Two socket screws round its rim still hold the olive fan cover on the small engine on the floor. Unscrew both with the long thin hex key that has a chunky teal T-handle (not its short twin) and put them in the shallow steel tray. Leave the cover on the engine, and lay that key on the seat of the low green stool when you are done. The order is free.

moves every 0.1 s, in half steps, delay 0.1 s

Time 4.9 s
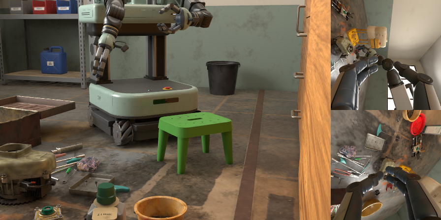C512 R438550616477588457512459410001t500488645i512506647m488506647e448488665 L496501653426500432500400500035t500527646i512474646m488474646e535492717

R500556500t500505500e500558500 L500556500e500558500
R500556500t500505500e500558500 L500556500e500558500
R500556500t500506497i500494498m500494498e500558500 L500558500e500560500
R502558499t500515492i500487494m500487494e500560500 L500560500e500562500
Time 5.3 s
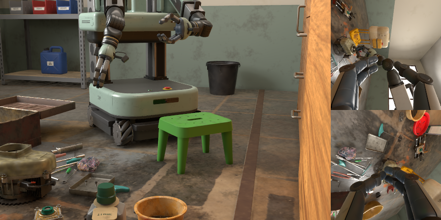C512 R437559616477588457512459410000t500493646i512504647m488504647e448498665 L496511653426500432500400500035t500527646i512474646m488474646e535502717

R503556501t500520488i500483491m500483491e500558500 L500558500e500560500
R501558502t500520488i500484491m500484491e500558500 L500558500e500560500
R500558500t500513493i500490495m500490495e500560500 L500558500e500560500
R500560500t500506496i500495497m500495497e499560498 L500558500e500560500
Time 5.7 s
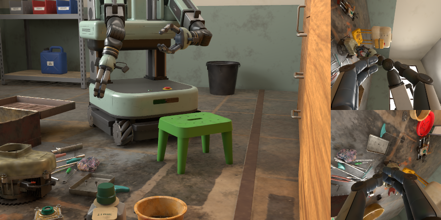C512 R438569616478588457512459410000t500497643i512501645m488501645e448508665 L496521653426500432500400500035t500527646i512474646m488474646e535512717

R500560500t500500499i500500499m500500499e499562498 L500560500e500562500
R500560500t500498500i500502500m500502500e500560500 L500560500e500562500
R500552500t500498500e500554500 L500554500e500556500
R500552500e500554500 L500552500e500554500
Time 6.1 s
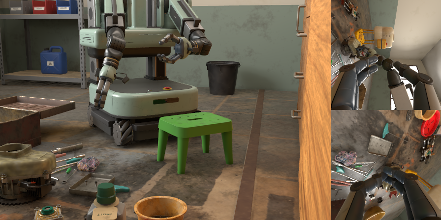C512 R438579616478588457512459410000t500495644i512503645m488503645e448518665 L496531653426500432500400500035t500527646i512474646m488474646e535521716

R500554500e500554500 L500554500e500556500
R500550500e500550500 L500548500e500552500
R500552500e500554500 L501552502e500554500
R500552500e500554500 L501554502e501556502
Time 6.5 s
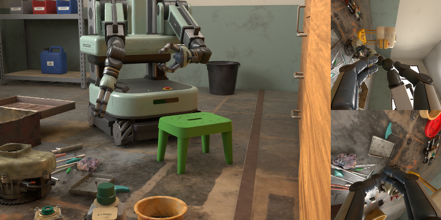C512 R438587616477588457512459410000t500494643i512503645m488503645e448524665 L496539653426500432500400500035t500527646i512474646m488474646e535528716

R500556500t500500501i500499500m500499500e500558500 L502558499e500560500
R500556500e500558500 L502556499e500558500
R500554500t500501500e500556500 L500554500e500556500
R500554500e500556500 L500554500e500556500
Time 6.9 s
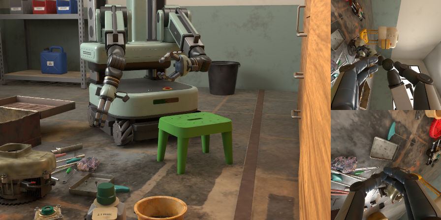C512 R438596616477588457512459410000t500494644i512503646m488503646e448534665 L496548653426500432500400500035t500527646i512474646m488474646e535537716

R500554500e500556500 L500554500e500556500
R500556500t500501500i500499500m500499500e500556500 L500554500e500556500
R500550500e500550500 L500550500e500552500
R500544500e500546500 L500544500e500546500
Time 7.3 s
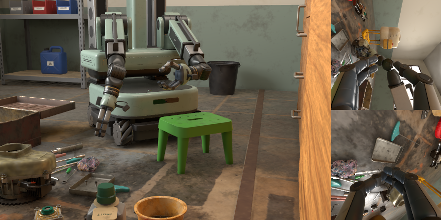C512 R438605616478588457512459410000t500494644i512503646m488503646e448543665 L496557653426500432500400500035t500527646i512474646m488474646e535546716

R500542500e500544500 L500542500e500546500
R500538500e500542500 L500538500e501542502
R500532500e500536500 L500532500e501536502
R501522502 L500522500
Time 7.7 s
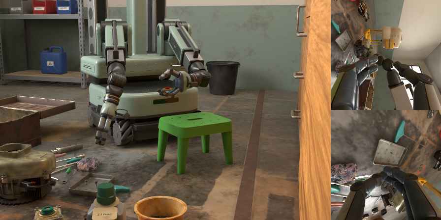C512 R438613615478588457512459410000t500494644i512503646m488503646e448552665 L496565653426500432500400500035t500527646i512474646m488474646e535555717

R501514502 L500514500
hold
hold
hold
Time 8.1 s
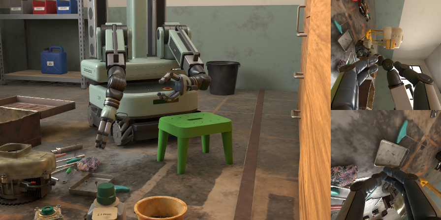C512 R438616616478588457512459410000t500494644i512503646m488503646e448553665 L496567653426500432500400500035t500527646i512474646m488474646e535557717

hold
R506502489493514494500
R510506477485532484500
R520510462475554473500
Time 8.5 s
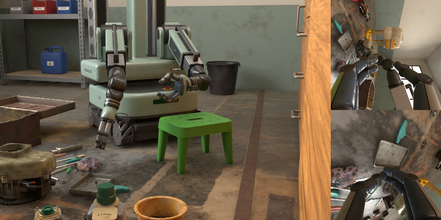C512 R438616614477587456505456410000t500494644i512503646m488503646e449554664 L496568653426500432500400500035t500527646i512474646m488474646e535557717

R526512451467570465500
R532514445462578457500
R538516443461580453500
R541516444461580449500
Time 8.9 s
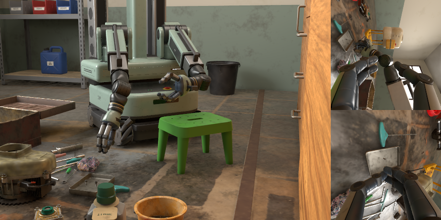C512 R442618607476583450466445424000t500494644i512503646m488503646e452557661 L496568653426500432500400500035t500527646i512474646m488474646e535557717

R543516445460580445500
R546516446459578443500
R550516446460576440500
R553516448461574438500
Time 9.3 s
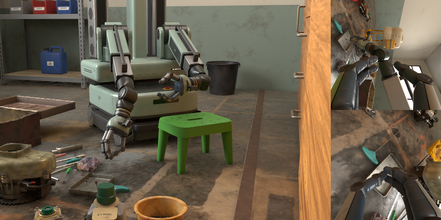C512 R449621598477578442423449462000t500494644i512503646m488503646e458563656 L496568653426500432500400500035t500527646i512474646m488474646e535557717

R553518450462572435500
R553518454465566436500
R549516460469558441500
R540512470475544452500
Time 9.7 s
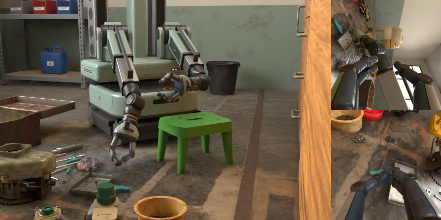C512 R458624589480574435403478505000t500494644i512503646m488503646e464568651 L496568653426500432500400500035t500527646i512474646m488474646e535557717

R530508478481532462500
R518504487489520476500
hold
hold
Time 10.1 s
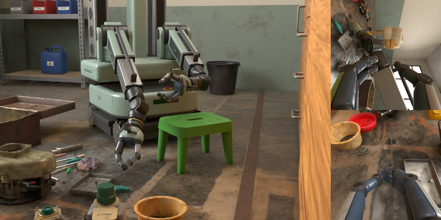C512 R463625586482571432403499524000t500494644i512503646m488503646e467572649 L496568653426500432500400500035t500527646i512474646m488474646e535557717

hold
hold
R495512487
R491526471
R488544451
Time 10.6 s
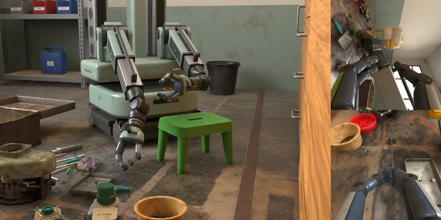C512 R463626584482571431403500525000t500494644i512503646m488503646e467573647 L496568653426500432500400500035t500527646i512474646m488474646e535557717

R486556441
R488566447
R491570461
R495562481
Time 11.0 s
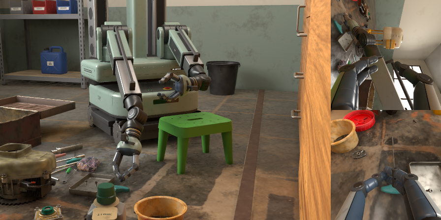C512 R461636576482571432403500525000t500494644i512503646m488503646e466583639 L496568653426500432500400500035t500527646i512474646m488474646e535557717

R499548496
R502528510
R506512521
R511504534
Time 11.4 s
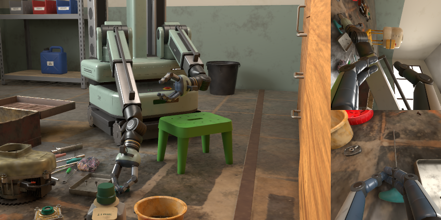C512 R461643575482571431403500525000t500494644i512503646m488503646e466588638 L496568653426500432500400500035t500527646i512474646m488474646e535557717

R516504547
R516502554
R518502557
R518500557
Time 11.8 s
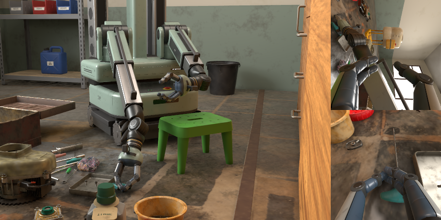C512 R463644582482571431403500525000t500494644i512503646m488503646e468588646 L496568653426500432500400500035t500527646i512474646m488474646e535557717

R518500557
R520500557
R519500555
R516500552
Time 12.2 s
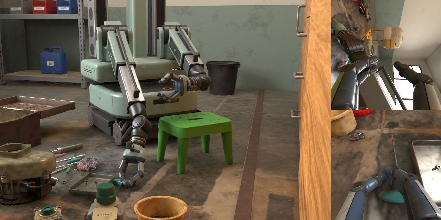C512 R466644590482571431403500525000t500494644i512503646m488503646e470588652 L496568653426500432500400500035t500527646i512474646m488474646e535557717

R513500546
R512500538
R509498529
hold
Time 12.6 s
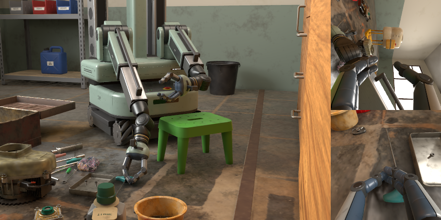C512 R468644599482571431403500525000t500494644i512503646m488503646e472587661 L496568653426500432500400500035t500527646i512474646m488474646e535557717

hold
hold
hold
hold
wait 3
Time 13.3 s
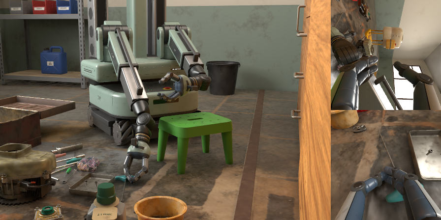C512 R469644600482571431403500525000t500494644i512503646m488503646e472587662 L496568653426500432500400500035t500527646i512474646m488474646e535557717

hold
R500474496500498500500t500498500i500502500m500502500
R501450491503494501500t500486502i500515502m500515502
R496438495512474508500t500477502i500525501m500529501
R492442501521452516500t500471500i500529500m500524500
R486458508528434522500t500480499i500522499m500522499
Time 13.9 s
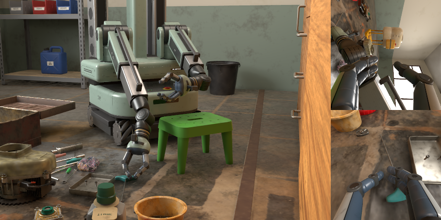C512 R469638599484572432402498521015t500482646i512515647m488515648e471581661 L496568653426500432500400500035t500527646i512474646m488474646e535557717

R485474512528426523500t500489499
R484486515531420525500t500496500
R487488516532416526500m500503500
R487490516533412526500i500501500
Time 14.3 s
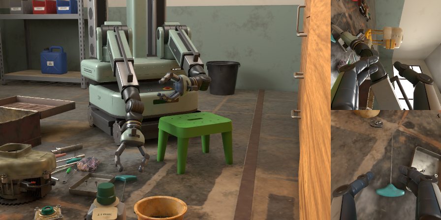C512 R466633602501582443404484476057t500462645i512536647m488537647e459571657 L496568653426500432500400500035t500527646i512474646m488474646e535557717

R489490517536410527500
R489492517536410527500
R489492517536412527500
R487492518536412527500
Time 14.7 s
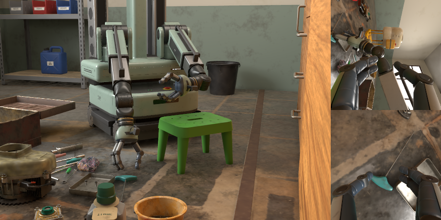C512 R465632605510593464431481430057t500462645i512537647m488537647e454565648 L496568653426500432500400500035t500527646i512474646m488474646e535557717

R489492515536412527500
R489492515533416526500
R491494514531424525500
R492494512525438520500
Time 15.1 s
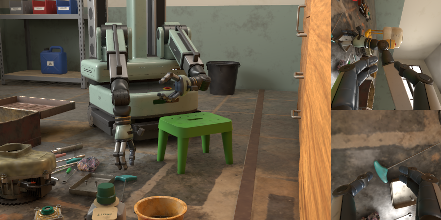C512 R462632608508599487475490404057t500462645i512537647m488537647e455562638 L496568653426500432500400500035t500527646i512474646m488474646e535557717

R495496510521452516500
R496496506512468510500
hold
R498498501503494503500
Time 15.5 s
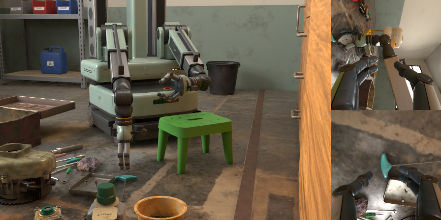C512 R461631610501600499500499400057t500462645i512537647m488537647e457562634 L496568653426500432500400500035t500527646i512474646m488474646e535557717

R500498500
hold
hold
R500510500
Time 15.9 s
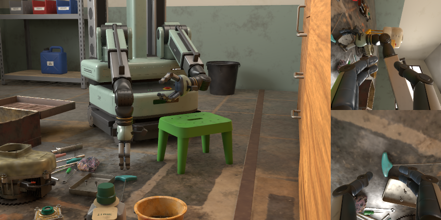C512 R461631610500600500503500400057t500462645i512537647m488537647e457562633 L496568653426500432500400500035t500527646i512474646m488474646e535557717

R500524500
R500542500
R499554498
R499558498
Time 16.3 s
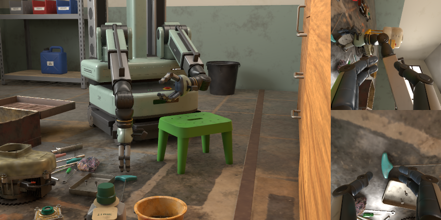C512 R461636610500600500503500400057t500462645i512537647m488537647e457567633 L496568653426500432500400500035t500527646i512474646m488474646e535557717

R499554498
R499542498
R500532500
hold
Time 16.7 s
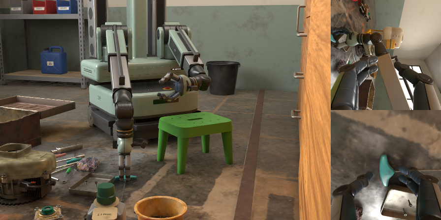C512 R461644610500600500503500400057t500462645i512537647m488537647e457574632 L496568653426500432500400500035t500527646i512474646m488474646e535557717

R500508500
hold
hold
Rt500505500i500495500m500495500
hold
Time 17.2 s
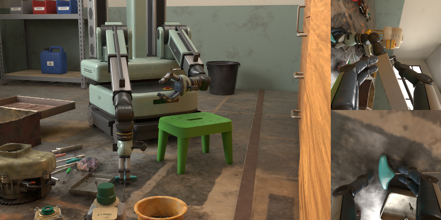C512 R461646609500600500503500400057t500462645i512536646m488536646e457574632 L496568653426500432500400500035t500527646i512474646m488474646e535557717

Rt500505500
Rt500505500i500495500m500495500
Rt500505500
Rt500505500i500495500m500500501
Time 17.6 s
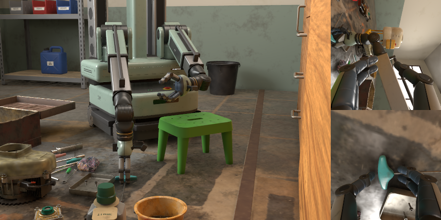C512 R461645609500600499503499400049t500468646i512534646m488535646e457574632 L496568653426500432500400500035t500527646i512474646m488474646e535557717

Rt500505500i500495500
Rt500505500i500495500
Rt500505500i500495500
Rt500505500i500495500m500499500
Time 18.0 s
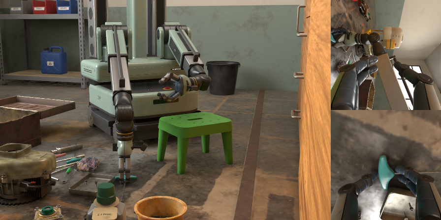C512 R461645609500600500503500400041t500474646i512528646m488535647e457574632 L496568653426500432500400500035t500527646i512474646m488474646e535557717

Rt500505500i500495500
Rt500506500i500495500
Ri500495500
Rt500507499i500495500m500499499
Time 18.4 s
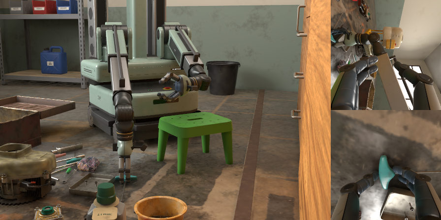C512 R461645610500600500503500400036t500476646i512522647m488536647e457574632 L496568653426500432500400500035t500527646i512474646m488474646e535557717

Rt500507499i500499500m500499500
Rt500508497i500496498m500495499
Rt500519492i500487495m500486497
Rt500529486i500478492m500478495
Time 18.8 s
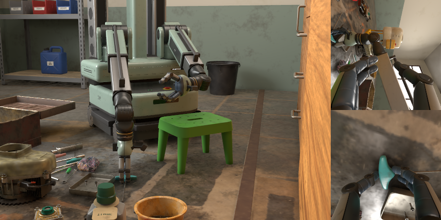C512 R461646610500600501503501400029t500480645i512521646m488531646e457574632 L496568653426500432500400500035t500527646i512474646m488474646e535557717

Rt500529486i500476491m500479495
Rt500528486i500473489m500486496
hold
Ri500472489
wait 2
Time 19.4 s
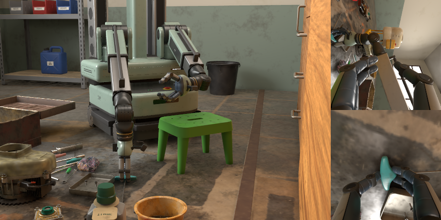C512 R461646610500600500503500400022t500482644i512521646m488522644e457575632 L496568653426500432500400500035t500527646i512474646m488474646e535557717

R500476500
R500446500
R500404500500504500500t500525489i500473490m500489497
R501376502500508500500t500518493i500477492m500494499
R500360504500524500500
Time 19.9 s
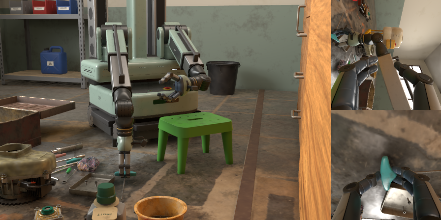C512 R461639610500600500502500400022t500483644i512522647m488523644e457569633 L496568653426500432500400500035t500527646i512474646m488474646e535557717

R499358509500538500500m500493498
R500370511500556500500
R499386515500568500500t500521490i500475490m500490497
R499398515500574500500t500524489i500473489m500488496
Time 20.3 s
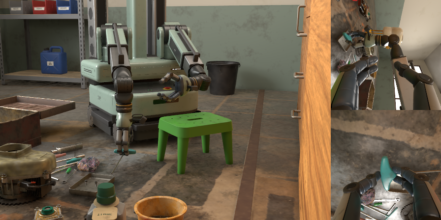C512 R461614611500600500479500402022t500482645i512521647m488523645e457546636 L496568653426500432500400500035t500527646i512474646m488474646e535557717

R499404515500576500500t500527486i500471487m500486495
R499408515502578499500
R499410515502578499500t500526487
R500418517502578499500
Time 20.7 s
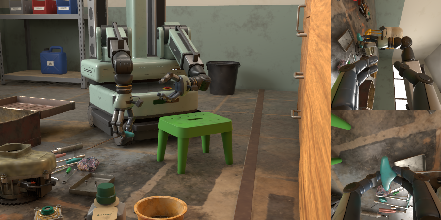C512 R461599613500600500440500420022t500483645i512521647m488522644e456533638 L496568653426500432500400500035t500527646i512474646m488474646e535557717

R503424518501578502500
R505436518501578502500
R505444519501578502500
R507454519500576500500
